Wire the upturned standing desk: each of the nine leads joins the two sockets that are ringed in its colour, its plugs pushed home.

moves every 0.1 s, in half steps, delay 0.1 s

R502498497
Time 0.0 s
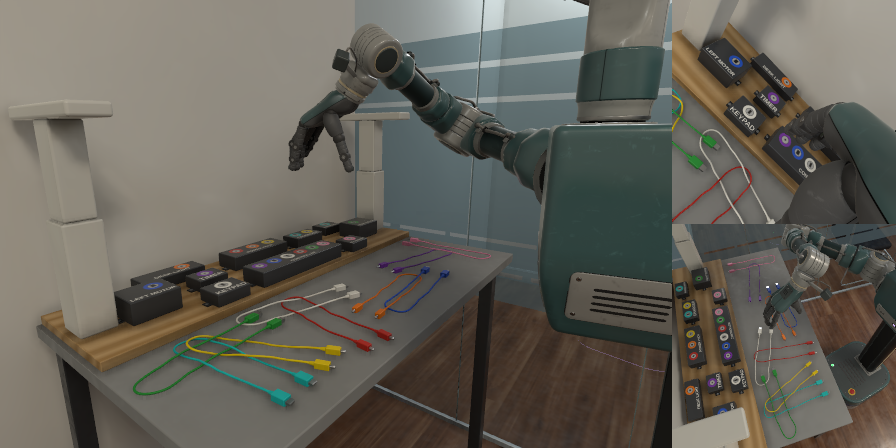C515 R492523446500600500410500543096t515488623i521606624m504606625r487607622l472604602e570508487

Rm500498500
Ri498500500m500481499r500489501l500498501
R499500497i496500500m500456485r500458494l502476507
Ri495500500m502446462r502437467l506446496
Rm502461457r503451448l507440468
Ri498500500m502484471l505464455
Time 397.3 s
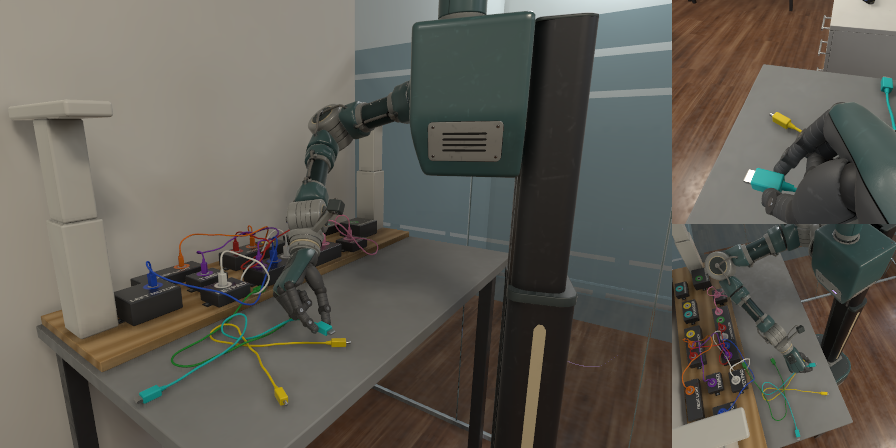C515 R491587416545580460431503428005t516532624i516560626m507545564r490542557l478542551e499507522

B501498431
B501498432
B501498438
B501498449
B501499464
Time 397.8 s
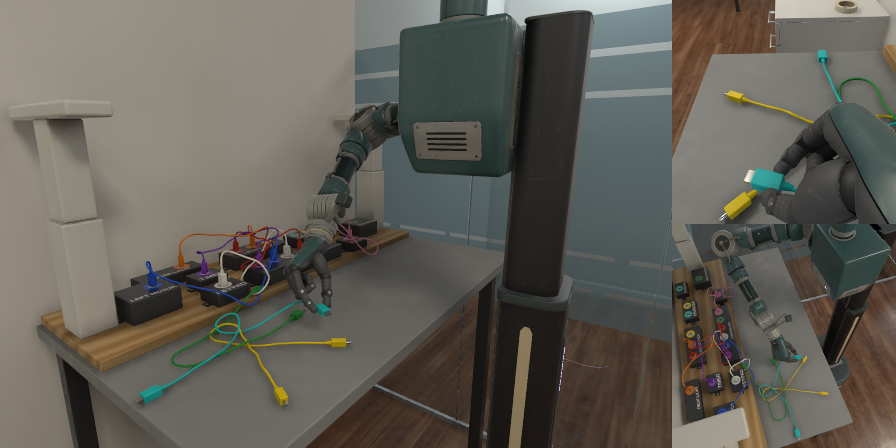C515 R491587435534580451416503446005t516532624i516560626m507545564r490542557l478542551e523507536

B500500482
hold
Rt502507499m500499501r500500501l500500501
hold
hold
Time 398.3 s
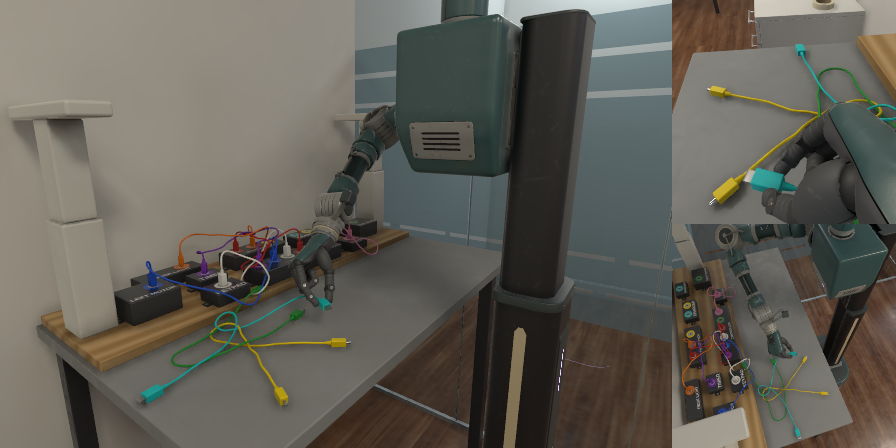C515 R491587439530580449412503452005t517532624i516560626m507545564r490542557l478542552e530507538

hold
hold
hold
R519494540512504501500
R536490581523506502500
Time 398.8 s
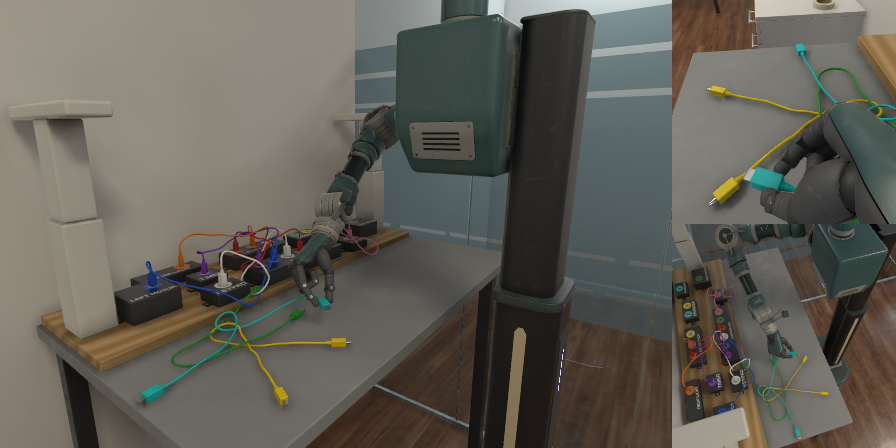C515 R492587440530581449412503452005t517532625i516560626m507544565r490542558l478542552e530507538

R547486601529508501500
R549486595527508499500t500508497i501491497m500501499r500501499
R547486594527508499500t501510497i502490497l501500499e575452535
R547486594528506498500t501511497i502488496
R547486594528506498500t501513496i502487495m500500499r500500499e582456525
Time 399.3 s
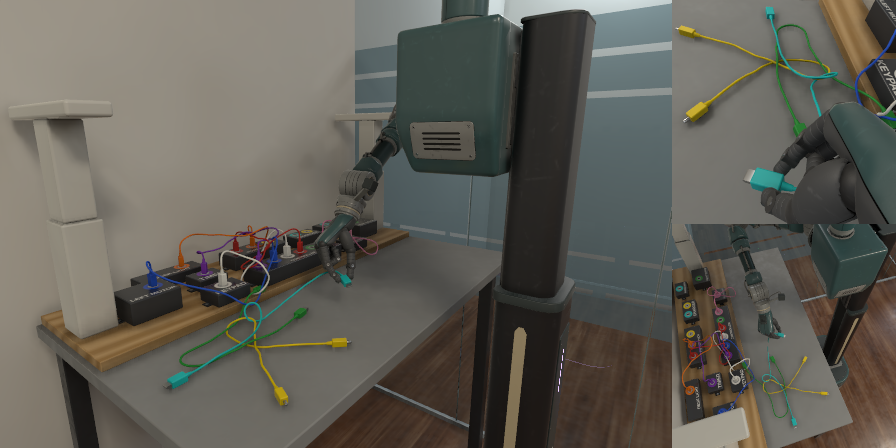C515 R503584464527590466409512460005t517532624i516560625m507545564r490543557l478542552e552500550

R546486595529506496500t501514495i502485494e596476520
R547486596528508495500t501515495e606484515
R547486594528508495500e605490507
R547488594528506495500e602492500
R545488592528506495500e591486495
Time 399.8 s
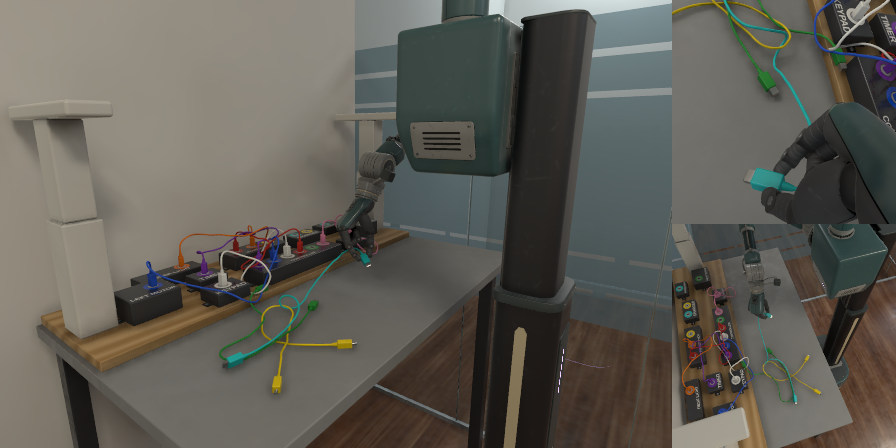C515 R516581492528595489407524472004t517533624i516559625m507545563r490543556l478542551e577493554

R543488589526506494500t501510497i502490496
R540488579523506494500t501512497i502488496e575494486
R529492557518504495500t501513496i502486495
R519494535512502496500t501508498i501491498r500501499l500500499
R507498515t501506498i501493498
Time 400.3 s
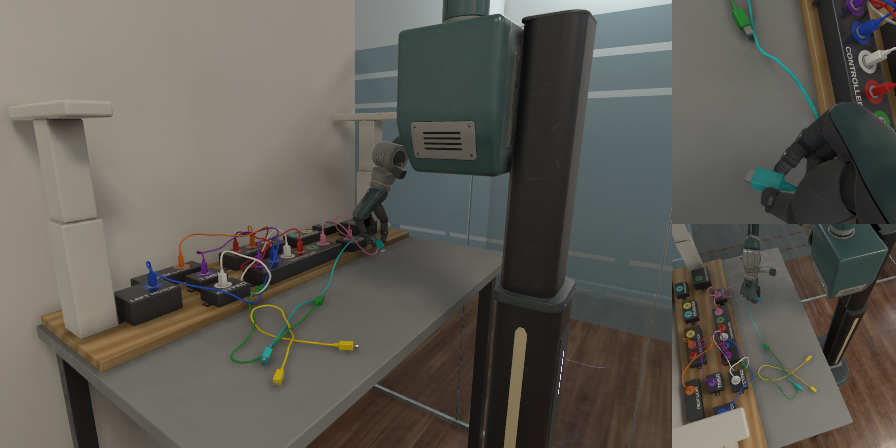C515 R526578513532595506407532481005t517533624i516559625m507545563r490543556l478542551e597491552

Rm500500501r500500501l500500501
R499500497
hold
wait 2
R508498506504502501500
R516498516507506500500
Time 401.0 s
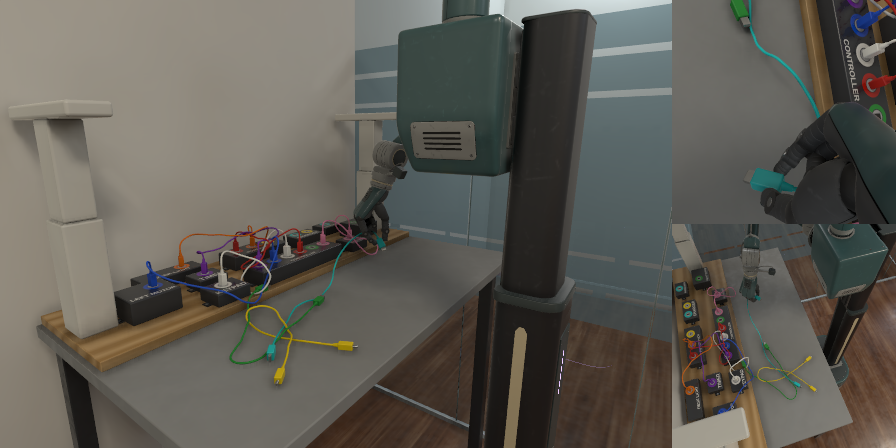C515 R526578514532594508407533482005t517532624i516559625m507545564r490543557l478542552e599491551

R528498529512508501500
R536496542516510501500
R547496555520514502500
R554496562522516503500t498507498
R556496566525516503500
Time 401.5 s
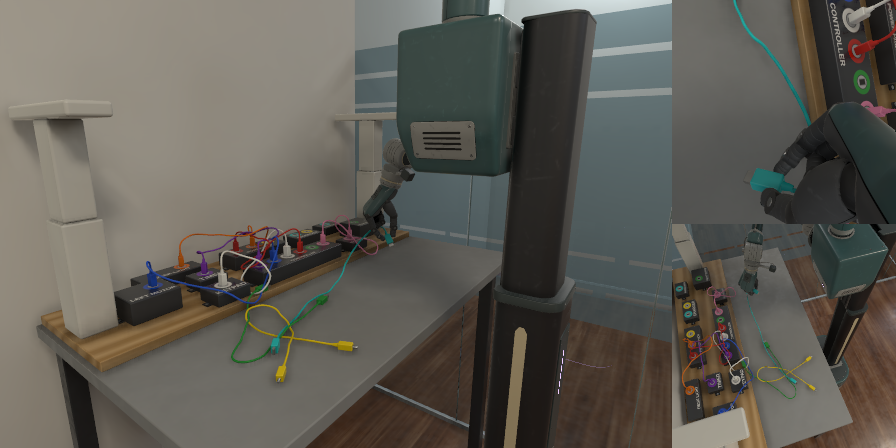C515 R534578524532593516406534493005t517532624i516559625m507545564r490543557l478542552e610491547

R555496568526516501500
R555496568526516501500
R555496568525516503500
R558496567525516503500
R555496568525516503500e552500453
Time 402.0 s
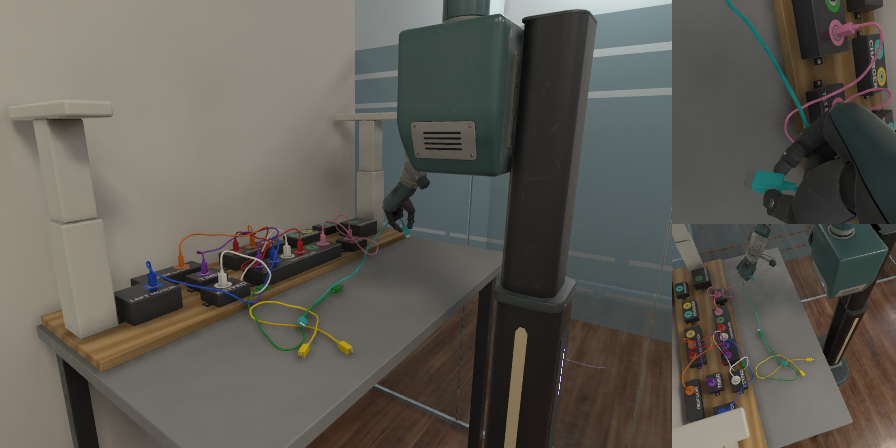C515 R549577542534589531406531514005t515532624i516560625m507545564r490543557l478542552e628490537

R555498568525516503500e546498462
R554496567525516503500e534494468
R556496566524516500500e528492471
R552496565525516503500
R545498558522514503500
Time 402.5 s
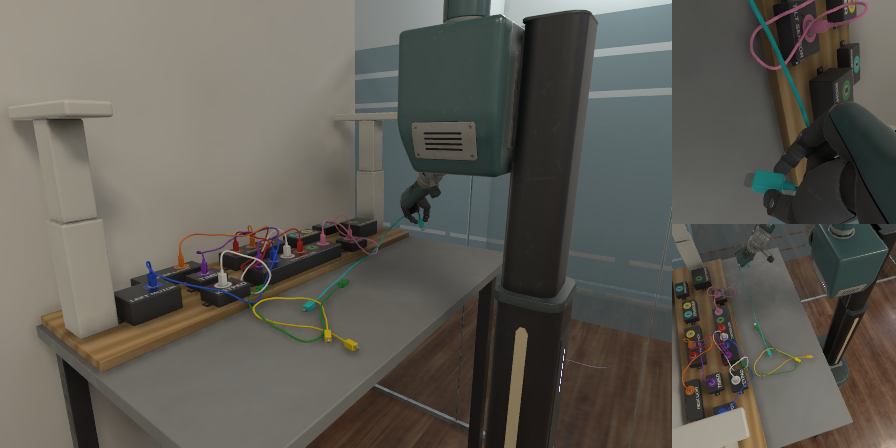C515 R563576561538582544409524534005t515532624i516560625m507545564r490543557l478542552e639489528

R536498542516510501500
R518498523510506500500
hold
hold
hold
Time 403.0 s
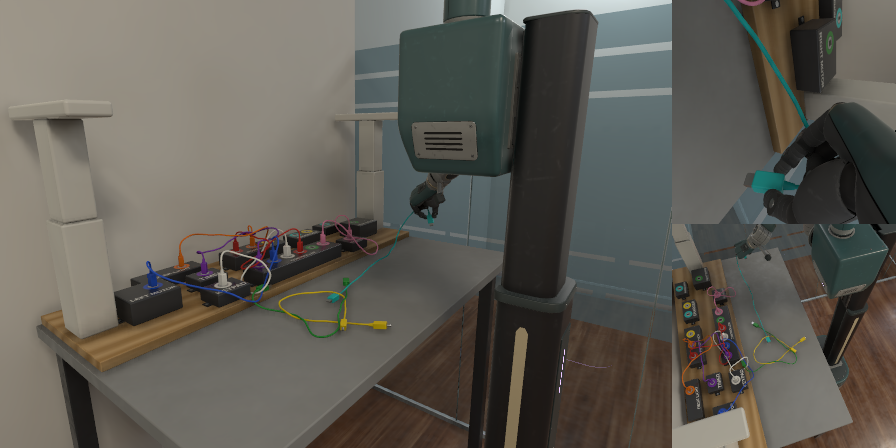C515 R571576571540576551412518544005t515532624i516560625m507545564r490543557l478542552e641489525

hold
hold
R498498499
R497498501
hold
hold
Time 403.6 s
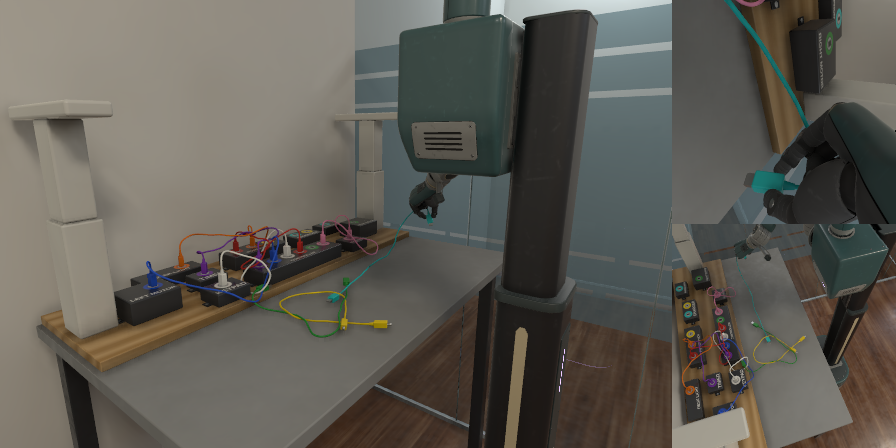C515 R571576571540576551412518544005t515532624i516560625m507545564r490543557l478542552e641489525

hold
R508500506502500501500
R520502514504502501500
R536506525506504502500
R546508535507506500500
R560510547510508500500
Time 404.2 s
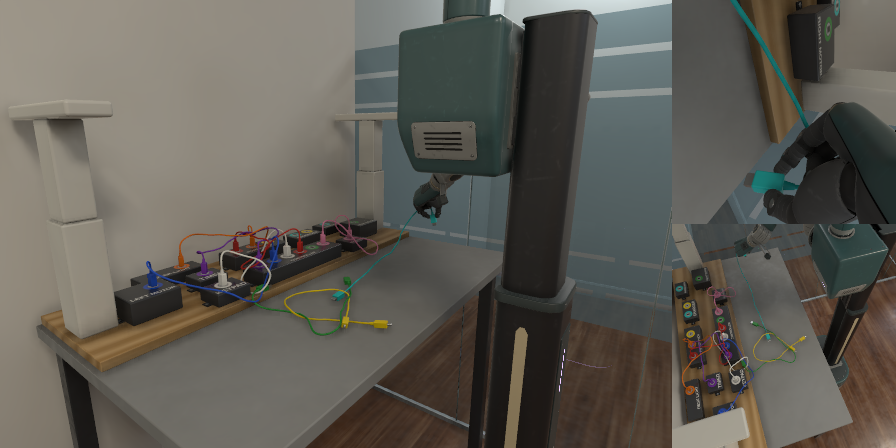C515 R576577576541575552413515546005t515532624i516560625m507545564r490543557l478542552e642488523

R569512555513508502500
R574512559513508502500
R572512555513508502500t501508498
R560510547512506501500t501507498i501493498
R547506538510506500500
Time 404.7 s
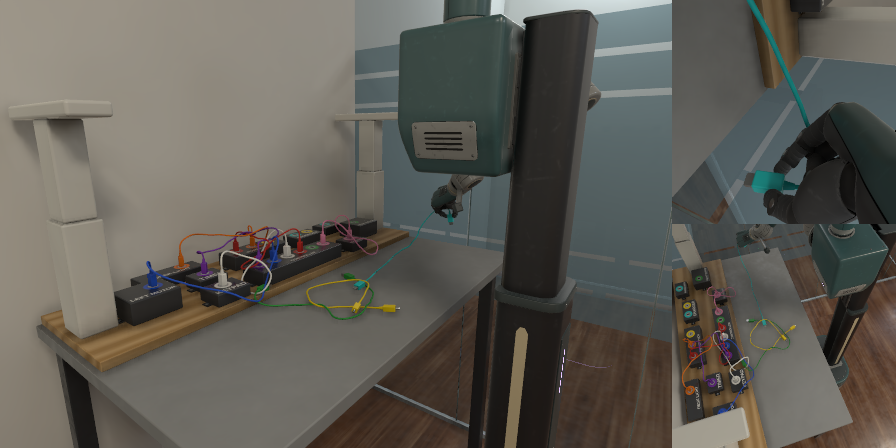C515 R592580589544570556416510553005t515532624i516560625m507545564r490543557l478542552e646488519

R525502520
R508500506
hold
hold
hold
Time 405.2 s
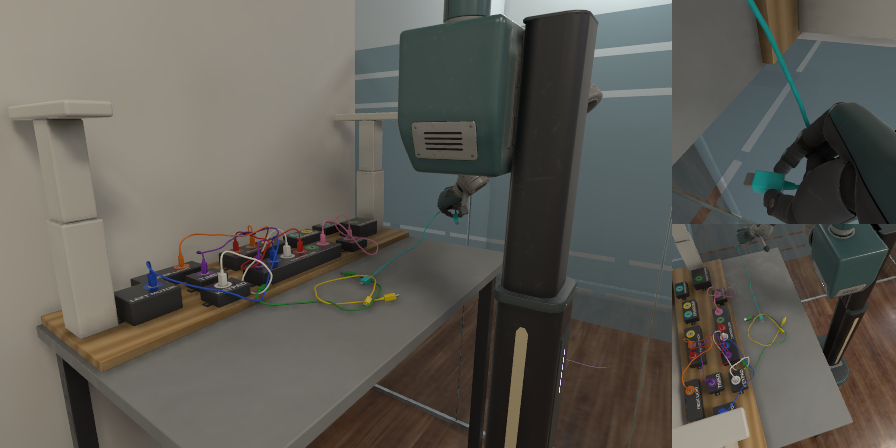C515 R599581594545568558417508556005t515532624i516560625m507545564r490543557l478542552e646489518

hold
hold
hold
hold
hold
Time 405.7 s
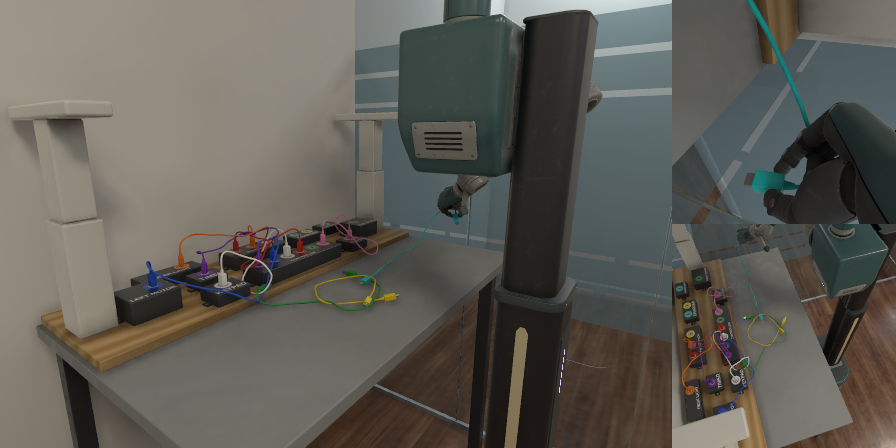C515 R599581594545568558417508556005t515532624i516560625m507545564r490543557l478542552e646489518

hold
R498484499
R498464499
R499436497
R496416499
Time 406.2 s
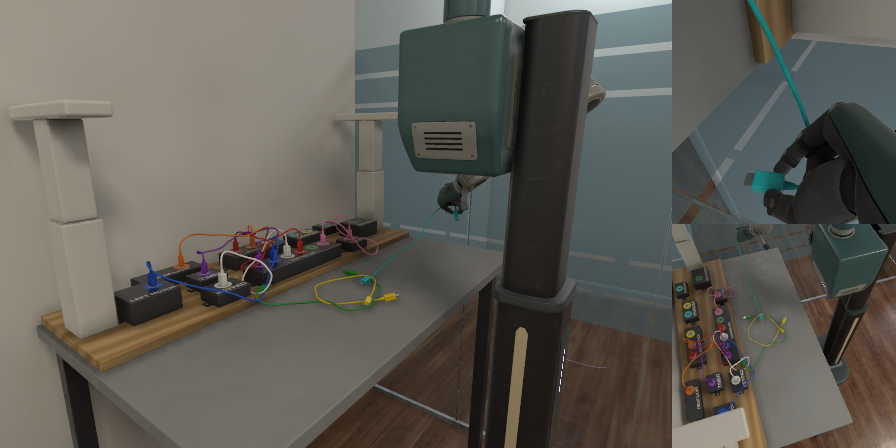C515 R598576594545568558417508556005t515532624i516560625m507545564r490543557l478542552e647487517

R479412502t501508498
R457420506502502501500t501507499
R429436514t501509498i501491497
R409450519502502501500t502510498i502490497r500500499l500500499
R397458521504502501500t501512496i502488496m500500499
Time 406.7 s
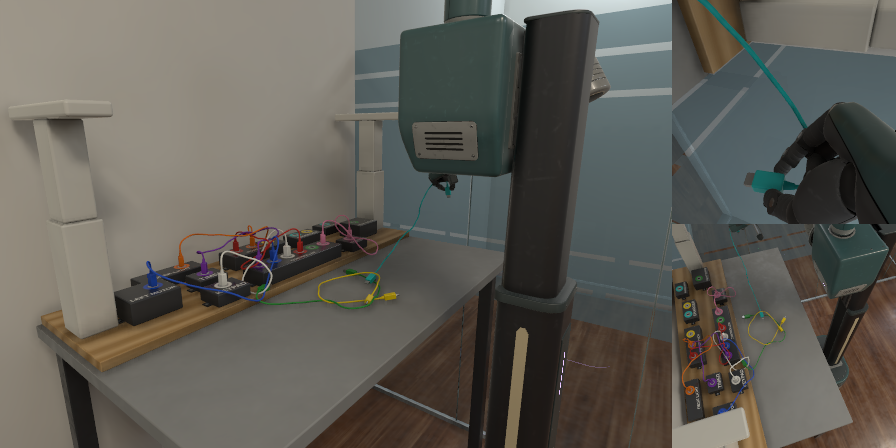C515 R588556596545567558418507556005t515532624i516560625m507545564r490543557l478542552e648481515

R395464522504504501500t501511497i501489497
R394468519504504501500t501507498i501492498
R394472519m500500501
R396478520504502501500l501500501
R396484520r500500501
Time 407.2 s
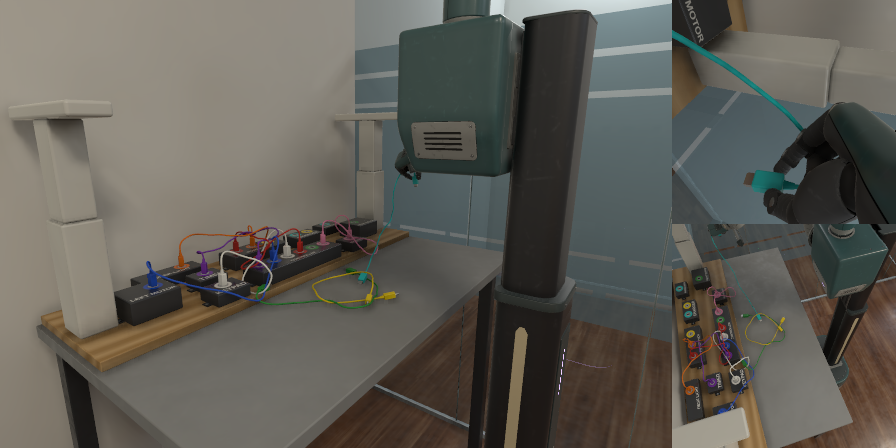C515 R561548603547566559419505558005t515533624i516560626m507545563r490543556l478542551e634486532

R397490519504502501500
R397494519504502501500
R397500519504502501500e406516547
R398506517e407510540
R400510518504502501500e401512534
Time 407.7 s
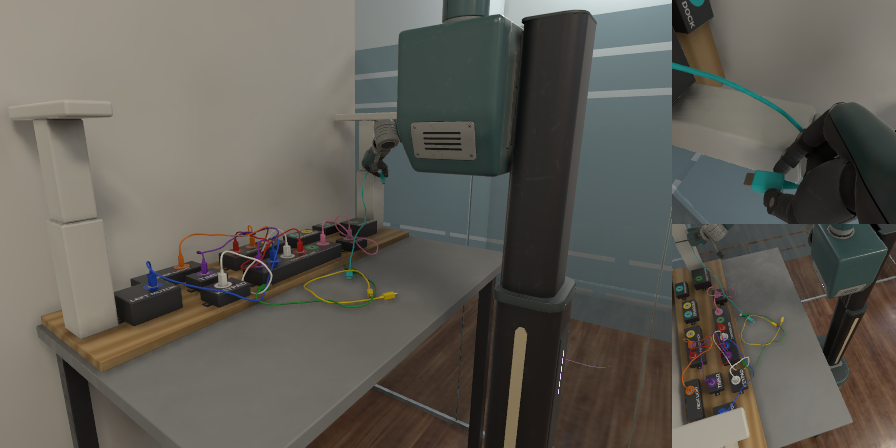C515 R537547608548564560420504560005t515533624i516560626m507545564r490543557l478542552e611492547

R400516518504502501500e399518527
R397524519504502501500e394524519
R397528519t501509498i501490497e392524512
R398534517503500502500t501511497i501488496r500500499l500500499e389524506
R401538516504500501500t501513497i502487496m500500499e391532495
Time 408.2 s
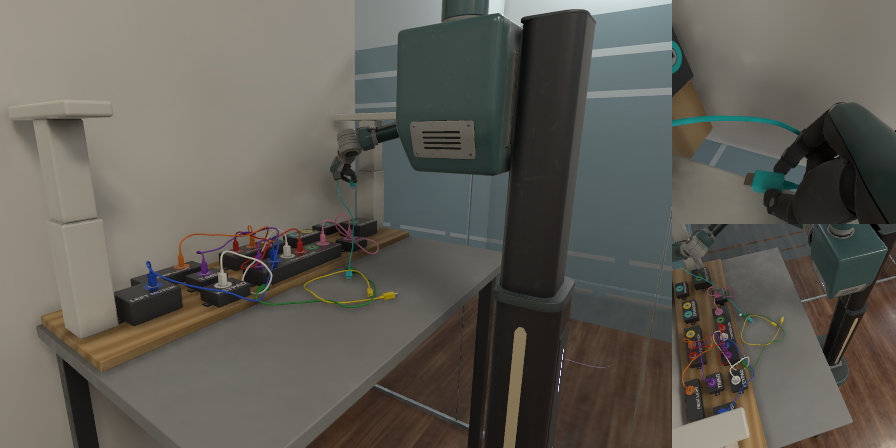C515 R508553615549563561421502562005t515533624i515560626m507545564r490543557l478542552e584497554

R412550514504500501500t502514496i503485495e394538487
R428566513503502502500t502516495i503484494
R454582507t502517495i503483494
R476588503
R494574498
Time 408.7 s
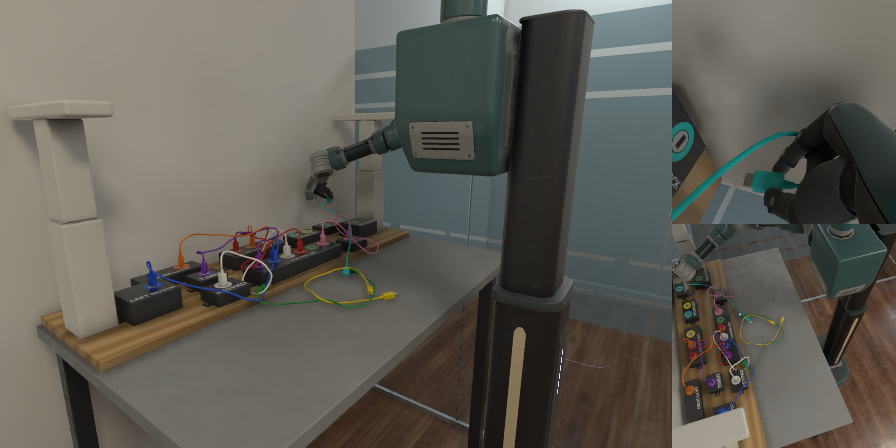C515 R488569619549562561422500563004t514533625i517560626m507545563r490543556l478542551e558506550

R499548497
R502520497t502515495i501485494r499501499
Rt501510497i500489497
Rt501508498i500491498
Rm500500501r500499501
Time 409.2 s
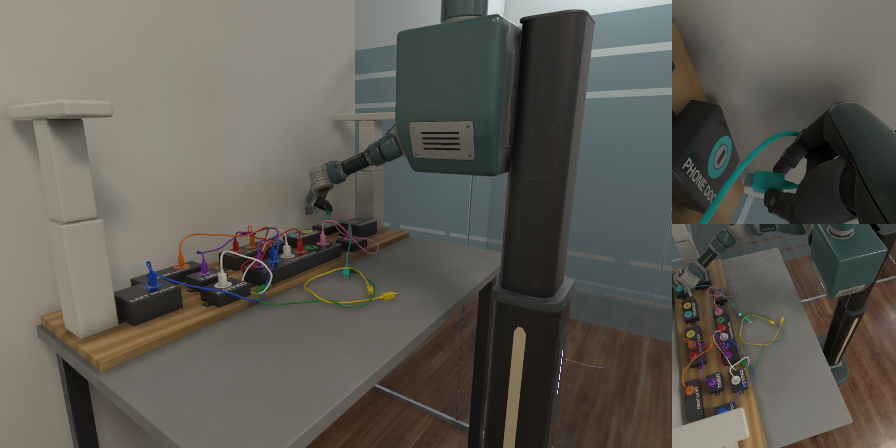C515 R488578619549562562422499563004t514533625i516560626m507545563r490543556l478542551e554513548

Rt502509498i502490497l501500501
Ri502489497
hold
R502496497
hold
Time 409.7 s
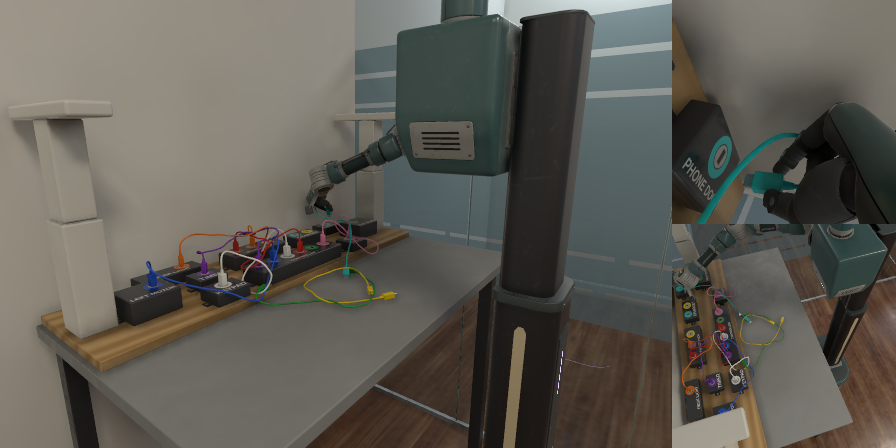C515 R488578619549562562422499563005t514532625i516560626m507545564r490542557l478542552e554513548

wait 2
R501498496501500498500t502514496i502487495
Ri502486495
Rm500500499r500501499l500500499
Rt502515496
hold
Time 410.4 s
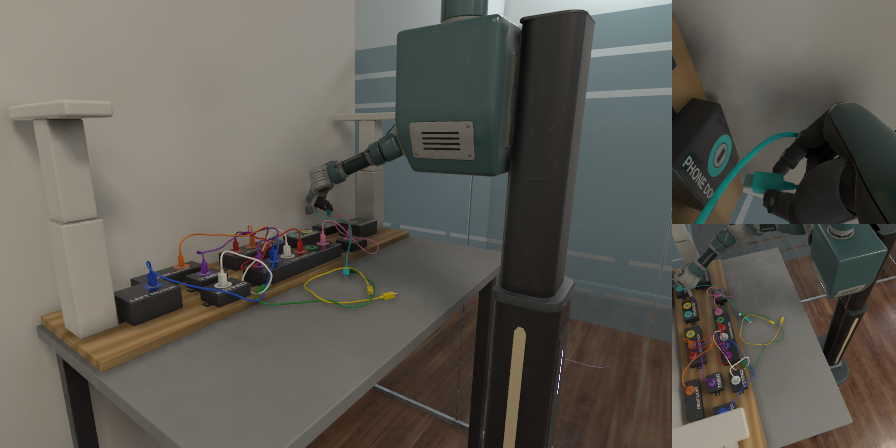C515 R488578619549561562422500563004t514532625i516559626m507545563r490543557l478542552e555512548

hold
R494504488508502506500
R486510478518506513500
R481516472521508515500t502516495i502485495
R481516475521506512500t502514496i502486496
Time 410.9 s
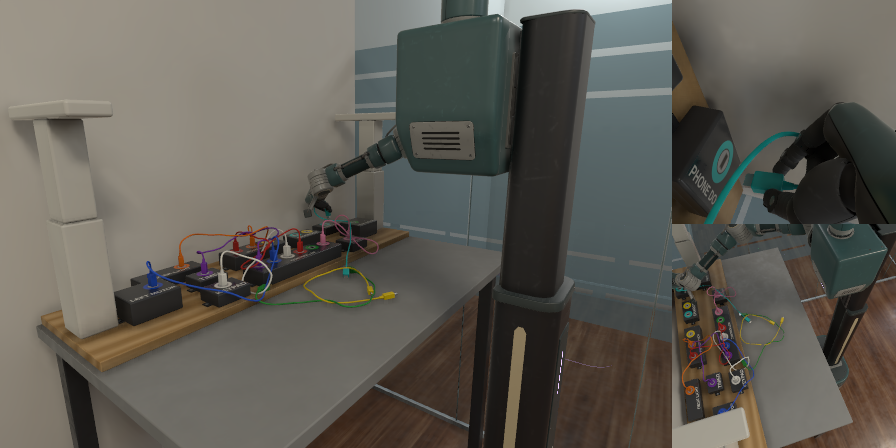C515 R487579618548560564423493564004t515533625i516559626m507545563r490543556l478542551e553514547

R488514482514504507500i502486495e476516486
R497510491
R503504499
R503504499
R503504499500496500500
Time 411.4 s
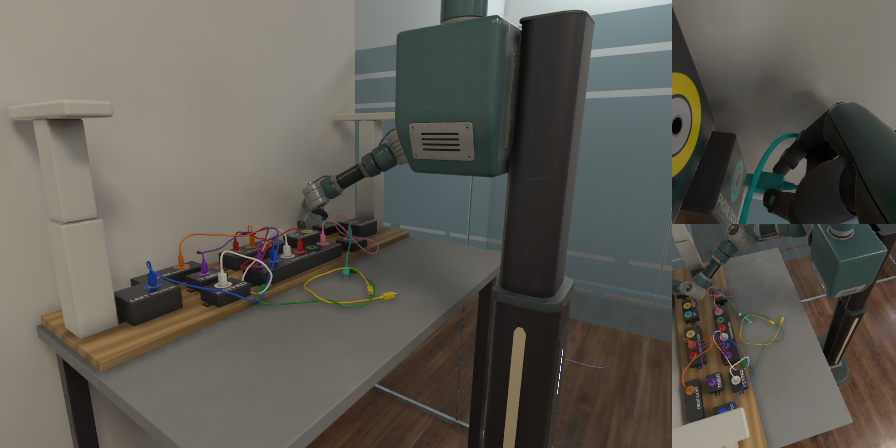C515 R484583615547556568426482565004t514533625i516559626m507545563r490543556l478542551e550518544

R503502499500492500500
R502502504500502500500
R503502507500512500500
R501502503500504500500
R503502499500490500500
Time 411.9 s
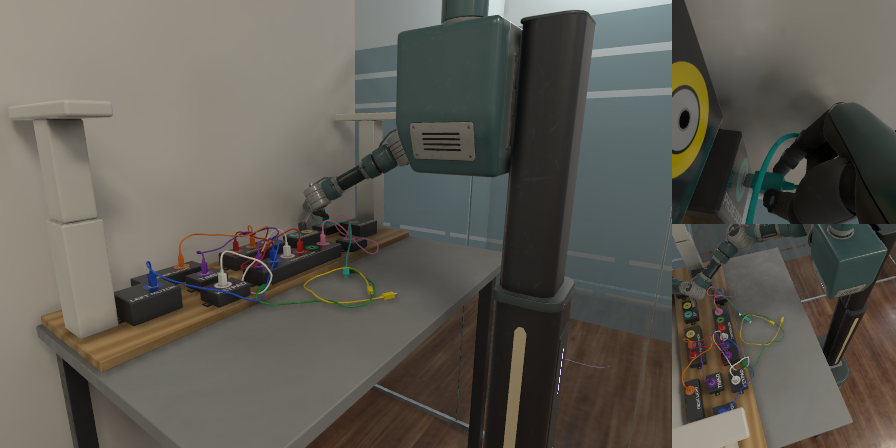C515 R485584616547556568426482565004t514533625i516559626m507545563r490543556l478542551e548519543

R506502499500496500500
R502502497500510500500t502516495i502484495
R497504493500508500500t502518494i503482494
R501506491500498500500t503521493i504479492
Rt504522492i504477491
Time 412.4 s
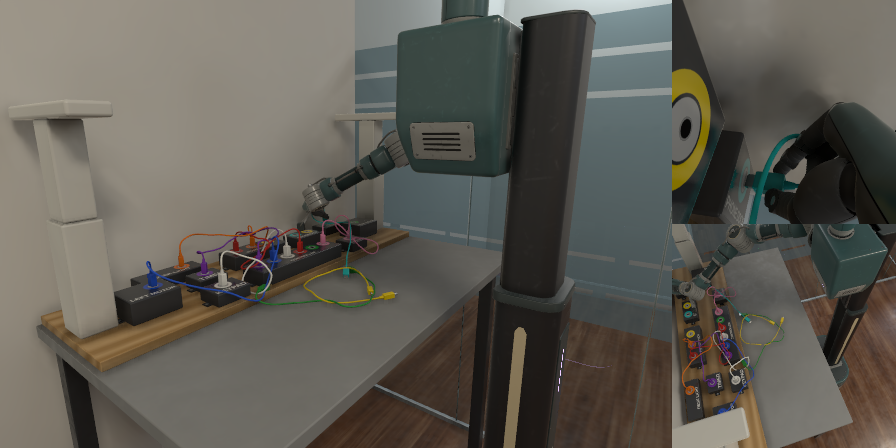C515 R485585616548556567428482567004t514533625i515560626m507545563r490543556l478542551e547520543

R507502497500498500500t504524491i504474489
R502504497t504526490i504472488
Rt505526490
hold
hold
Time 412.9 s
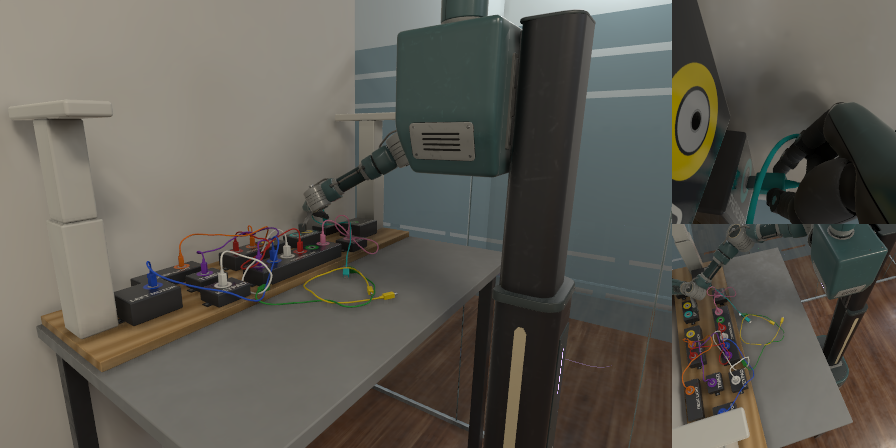C515 R485585616547556569426482565003t512534625i516560626m507545563r490543556l478542551e549520543

R504498498
R503496499500500500500
R501492498
R501486496
R499476497t504523492i504476490
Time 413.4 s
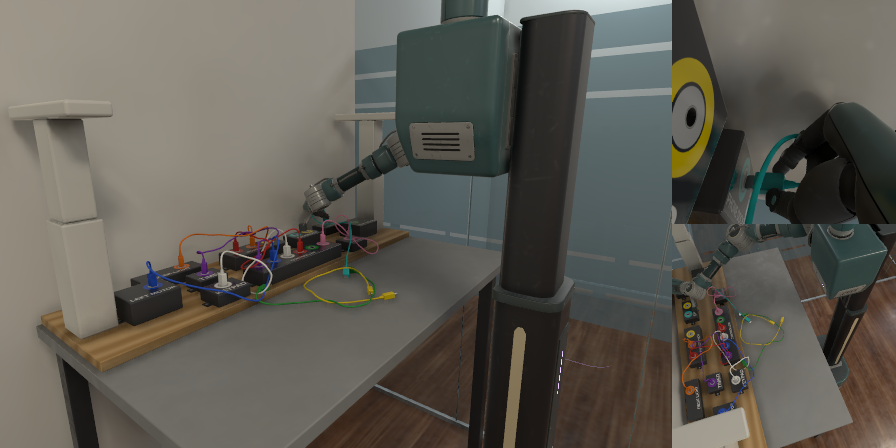C515 R485585616547556568426482565003t513534625i516559626m507545563r490543556l478542551e549519544

R499472497t503516495i502483494r500500499
R499480497t503514496i503485495
hold
hold
hold
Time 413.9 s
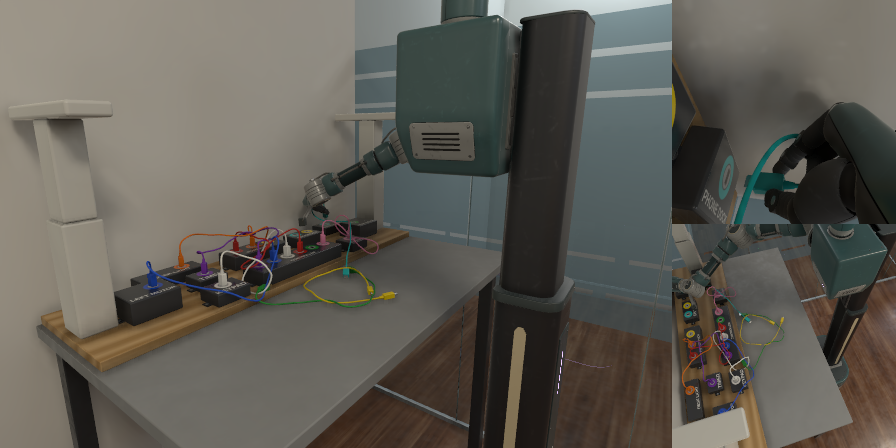C515 R485580616547556568426482565004t514533625i516559626m507545563r490543556l478542551e551517545

R501496496
R500500493499500504500
R496504488500500510500
R497510486499498512500
R498512492
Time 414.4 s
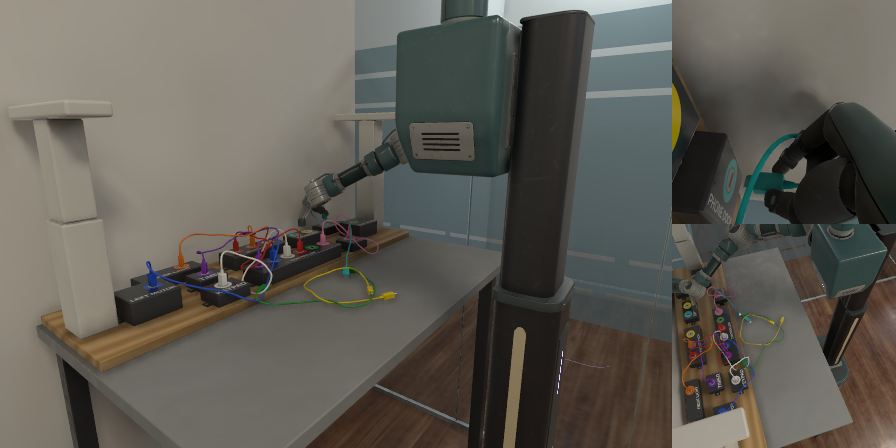C515 R484581615544558568427479565004t514533625i517559627m507545563r490543556l478542551e552518545

R501510498499498502500
R502508501500494500500
R503504502500498500500
R504504505500510500500
R502502504
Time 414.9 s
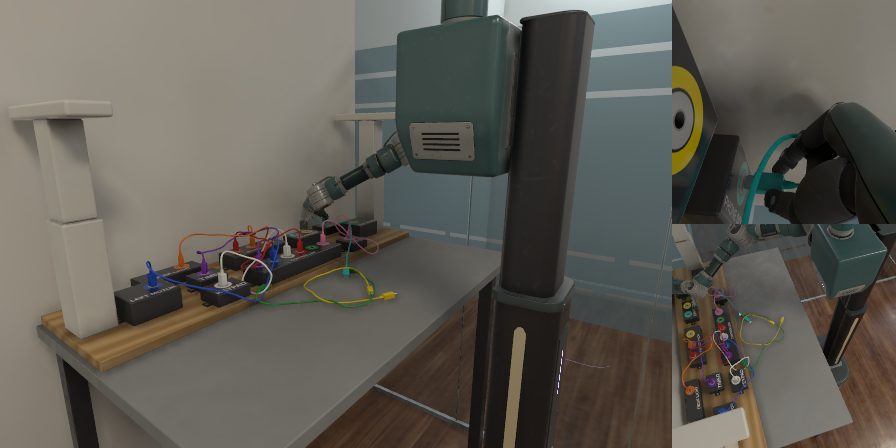C515 R484584615541559569426478563004t514533625i517559627m507545563r490543556l478542551e553519545

R502502501501494498500e499496502
R504500501
R503502499502504501500t503516495i502484494
R499504494500510500500t503514496i501485495
R498504492500502500500t503517495i502482494
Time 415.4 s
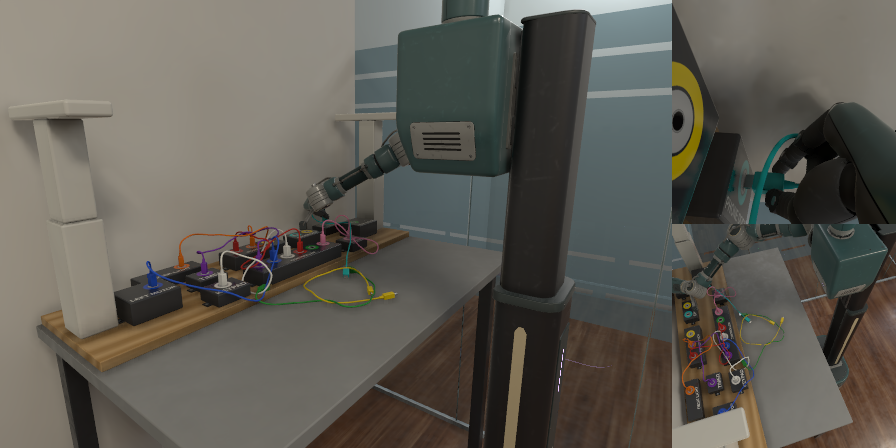C515 R485585616544559568428477566004t513533625i516559626m507545563r490543556l478542551e551519544

R505504493500496500500t504519494i503480493
Rt505522492i504478491
Rt505524491i504475489
Rt505526490i505473488
Rt505527489i504472487
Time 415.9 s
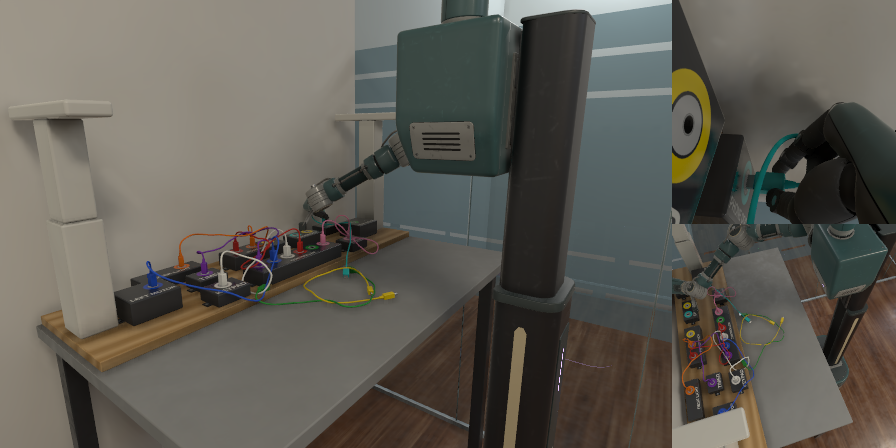C515 R485585616543559569427478565003t512534625i518559627m507545563r490543556l478542551e551519544

hold
hold
R503502499500510500500
R502502501500516500500t506528489i505471487
R504502501500502500500
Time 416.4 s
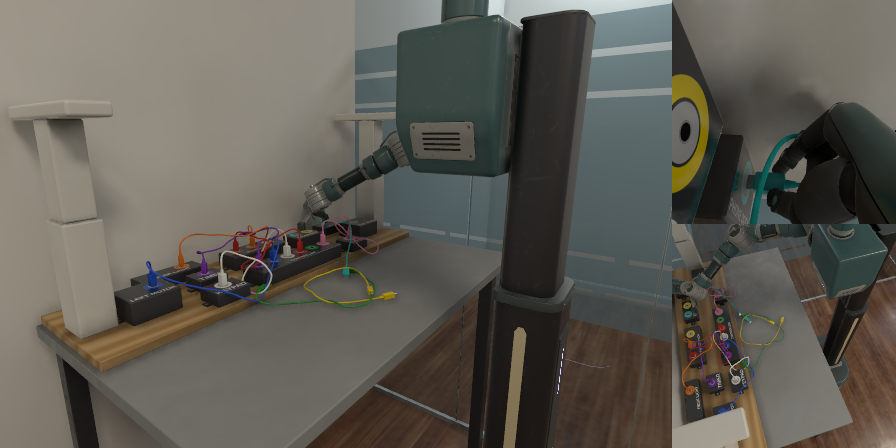C515 R485585616546559567430477568003t512534624i516559626m507545563r490543556l478542551e550520543

R509504501500488500500i505471487
R508504498500494500500
R503504495498510499500
R501506496499508497500
R502506497501500498500
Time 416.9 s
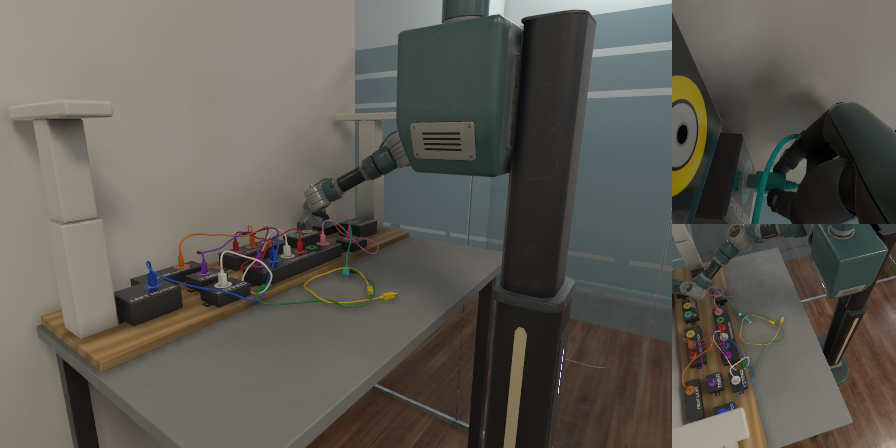C515 R485585616546559566431478569003t512534624i516560626m507545563r490543556l478542551e549520543

R507504497500496500500
R508504498
hold
hold
R499502497500506500500
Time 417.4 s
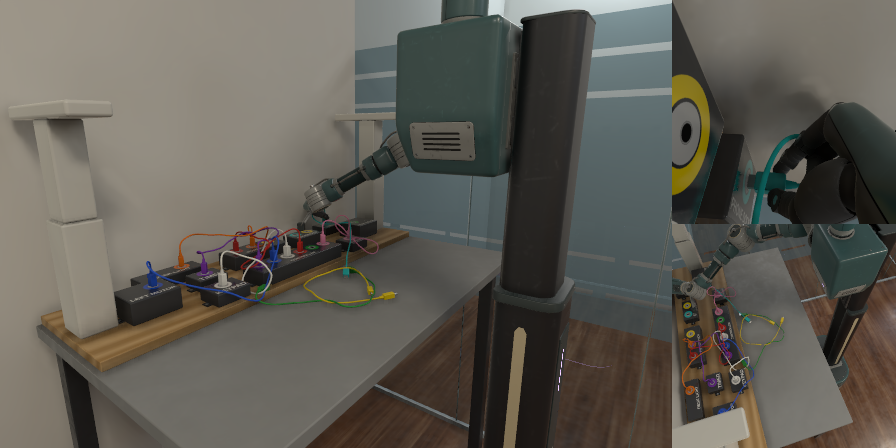C515 R485585616545559567429477567002t511535624i516560626m507545563r490543556l478542551e550520543

R497500498500510500500
R502502501498498499500
R509502504499486497500
R509502501500494500500
R502504494500510500500
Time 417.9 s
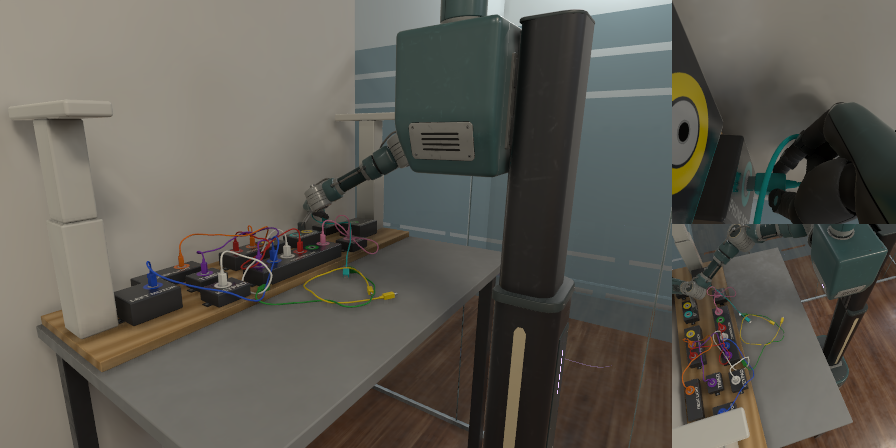C515 R485585617544559568428478566002t511535624i516560626m507545563r490543556l478542551e550520543

R497504493500508500500
R503504495501500498500
R508504498500496500500
hold
hold
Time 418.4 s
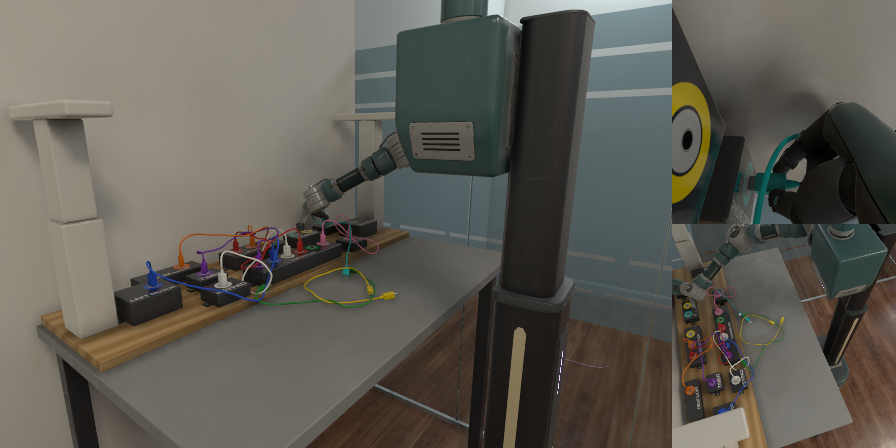C515 R485585616545559567430477567002t511535624i516560626m507545563r490543556l478542551e549521543

hold
R504500498
R503496499
R503490499
R501486498e501488503
